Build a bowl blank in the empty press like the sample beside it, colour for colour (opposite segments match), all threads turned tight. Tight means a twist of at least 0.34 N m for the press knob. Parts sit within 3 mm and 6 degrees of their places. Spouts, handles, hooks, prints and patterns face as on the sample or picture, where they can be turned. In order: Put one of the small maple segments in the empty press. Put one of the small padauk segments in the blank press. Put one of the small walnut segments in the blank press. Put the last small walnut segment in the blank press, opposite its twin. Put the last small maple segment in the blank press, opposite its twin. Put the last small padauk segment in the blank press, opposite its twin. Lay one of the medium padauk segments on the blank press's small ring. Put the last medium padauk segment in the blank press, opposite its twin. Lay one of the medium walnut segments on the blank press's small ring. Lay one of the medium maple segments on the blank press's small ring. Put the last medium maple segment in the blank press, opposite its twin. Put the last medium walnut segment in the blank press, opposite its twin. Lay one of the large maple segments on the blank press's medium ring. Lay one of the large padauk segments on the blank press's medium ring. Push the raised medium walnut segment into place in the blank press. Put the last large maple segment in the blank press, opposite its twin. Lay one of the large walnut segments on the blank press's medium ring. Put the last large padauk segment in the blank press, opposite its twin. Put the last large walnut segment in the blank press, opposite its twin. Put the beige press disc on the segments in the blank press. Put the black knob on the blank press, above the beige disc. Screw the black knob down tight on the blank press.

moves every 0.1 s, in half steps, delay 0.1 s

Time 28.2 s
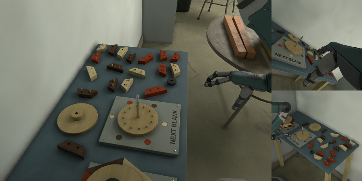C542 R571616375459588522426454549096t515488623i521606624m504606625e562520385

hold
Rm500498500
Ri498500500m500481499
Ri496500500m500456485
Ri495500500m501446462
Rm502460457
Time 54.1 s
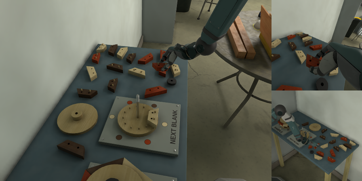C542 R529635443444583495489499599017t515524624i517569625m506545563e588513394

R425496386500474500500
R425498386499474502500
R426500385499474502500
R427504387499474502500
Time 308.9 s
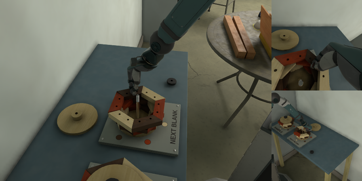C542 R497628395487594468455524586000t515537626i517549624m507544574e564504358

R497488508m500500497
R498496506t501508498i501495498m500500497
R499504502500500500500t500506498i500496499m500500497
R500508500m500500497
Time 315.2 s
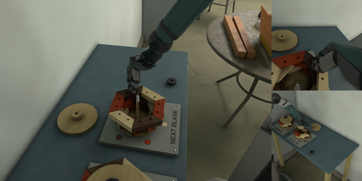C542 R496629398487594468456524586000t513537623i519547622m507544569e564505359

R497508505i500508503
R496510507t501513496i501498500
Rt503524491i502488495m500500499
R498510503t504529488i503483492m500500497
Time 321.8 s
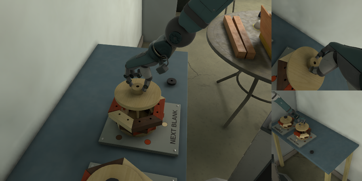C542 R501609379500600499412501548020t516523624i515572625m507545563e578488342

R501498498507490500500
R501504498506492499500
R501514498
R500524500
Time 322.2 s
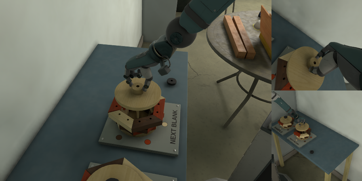C542 R501609379501600503410500544020t516523624i515572625m507545563e578488342

R500528500t502537485
R500532500
R500536500
R500534500
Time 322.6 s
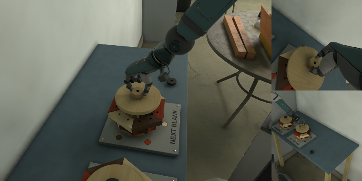C542 R501615379501600503410500544020t515523624i515572625m507545563e574491344

R500530500
R501526498
R500522500
R500520500
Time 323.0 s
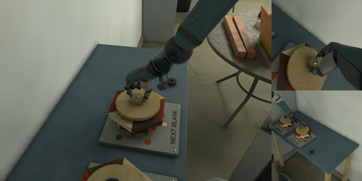C542 R501621379501600503410500544020t515523624i515572625m507545563e570495347

R501524498
R501526498
hold
hold
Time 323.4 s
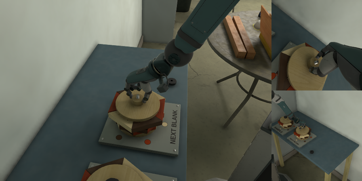C542 R501622379500600503410498544020t515523624i515571625m507545563e569495347

R503534499
R503542499
R503540499
hold
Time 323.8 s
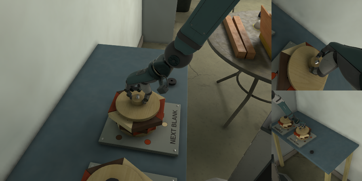C542 R501624380500600503410498544021t514523624i515571624m507545563e568497348

hold
R501506498t503530491i504471491
R501488498t501510498i501490498
R501486498t500499500i500501500
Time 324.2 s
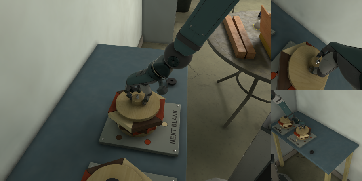C542 R501624379500600503410499544021t514522624i515571625m507545563e568496348

R503484499t500497500i501503500
R502480501t500496500i500504500
R505476508500502500500t500492500i500507500m500499505
R523478531500510500500t501495500m500498507
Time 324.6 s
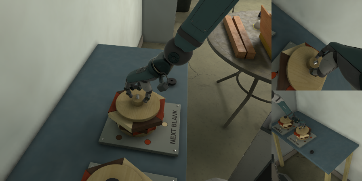C542 R501621379501600503410500544026t514519624i515575625m507545563e570494347

R542482560499518502500i500502500m500498507
R557492586499524502500m499500506
R564502600500528500500
R568510605498530499500m500501503
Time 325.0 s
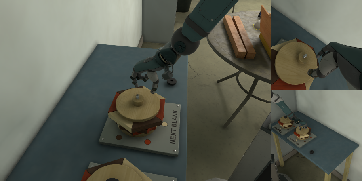C542 R509618390500600502416499554032t515514624i515579625m506543571e575492349

R573516605500530500500t500501500
R573524605500528500500
R573530605500528500500t500496500i500504500
R569538603500526500500
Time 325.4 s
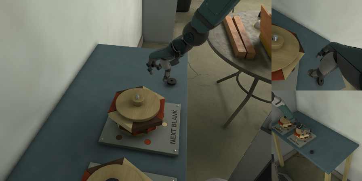C542 R523621411500600501429500570032t515514624i515579625m506544574e579494359

R568546598500526500500
R564560590500524500500
R556570580500520500500
R542572560502514501500
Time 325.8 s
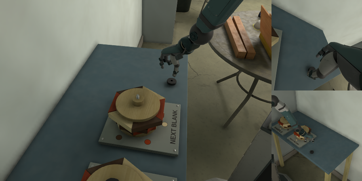C542 R534628428500600500441500581038t515511624i515583625m506544574e581502372

R529566537502508501500
R515550517
R507534507
R503516502500500500500
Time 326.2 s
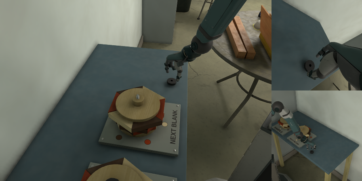C542 R542644439500600500449500586038t515510624i515583625m506544574e580513382

hold
hold
hold
R500510500
R501520503t500506500i500494500
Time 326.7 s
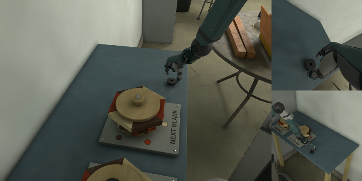C542 R542646439500600500449500586038t515510624i515583625m506544574e580514383

R501526503
R500526500t500506500i500495500
R500522500t500504500i500495500
R500516500i500499500
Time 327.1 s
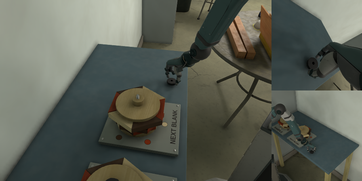C542 R542650440500600500449500586030t515516624i515577625m506544574e579518385

Rt500499500
Rt501504500i501496500m500500499
Rt501509499i501490499m500500497
Rt501512498i501487498
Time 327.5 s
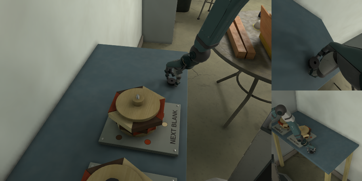C542 R542652440500600500449500586028t515517624i515576625m506544574e578520386

Ri501489498m500500497
Rt501513498i502487498m500500497
R500498500m500500497
R500488500m500500497
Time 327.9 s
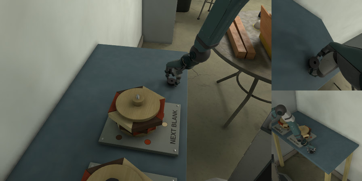C542 R542652440500600500449500586026t515519624i515574625m506544570e578520386

R499470497m500500497
R494440491
R487414483500496500500i501488498m500500497
R476398463500492500500
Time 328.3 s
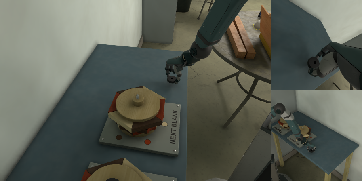C542 R542646439500600500449500586026t515518624i516574625m507544566e580514383

R462394445500486500500
R449404427500482500500m500501498
R440418412498478499500
R434434403498476499500
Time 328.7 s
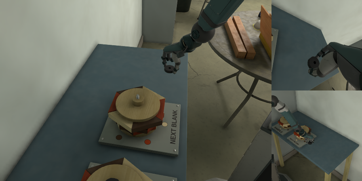C542 R535625429500600501441499581026t515519624i516574625m507544564e582499369

R428446397500474500500
R425458391500472500500
R423468387498470499500
R421480386498470499500
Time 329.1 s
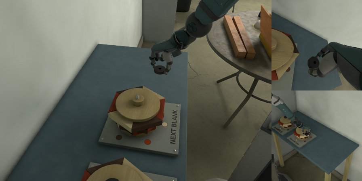C542 R521613408500600501427499569026t515519624i516574625m507545563e583490354

R422490391499472502500
R432498405499476502500
R446506421500480500500
R463510443498486499500
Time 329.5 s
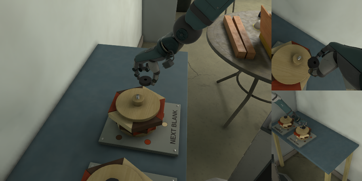C542 R507610388500600501415500553026t515519624i516574625m507545563e579489346

R477512466499492502500
R487508483
hold
hold
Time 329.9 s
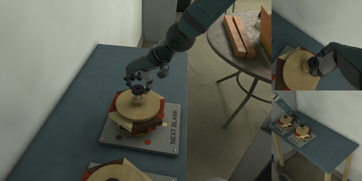C542 R501612380500600501412499547026t515519624i516574625m507545563e576490344

hold
R501504498500498500500
R501508498
R500512500502498501500
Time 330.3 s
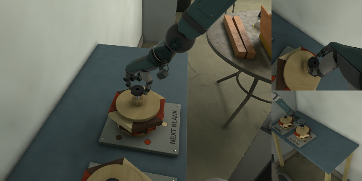C542 R501612380500600501412499547026t515519624i516574625m507545563e575490344

R500516500
R502518501
R500518500
R500512500
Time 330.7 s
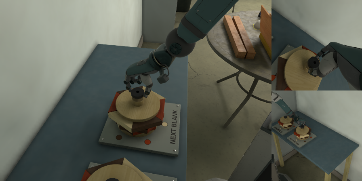C542 R501616380499600502411499546026t515519624i516574625m507545563e573492345

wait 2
Rt501506499i500493499
Rt500499500i500499500
R501498498t500498500i500502500
R500498500499500497500t500496500i500504500
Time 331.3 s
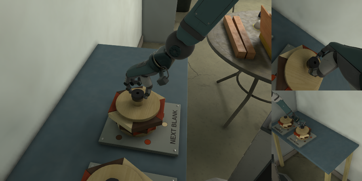C542 R501617380499600502411499546027t515518624i515575625m507545563e573492345

R497502501495500492500t500490500i500510500m500499503
R493508503491502485500i500510500m500499507
R491514504486502477500i500507500m500498507
R486516503485502471500i500502500m500500506
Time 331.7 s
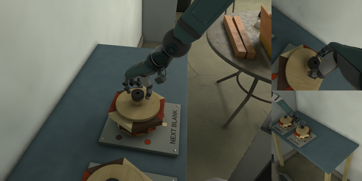C542 R501618380505600498412505546040t515510624i515584626m507544566e572493346

R471510493488498481500m500500505
R457504482495494492500
R453502484499492497500
R453500496500494500500
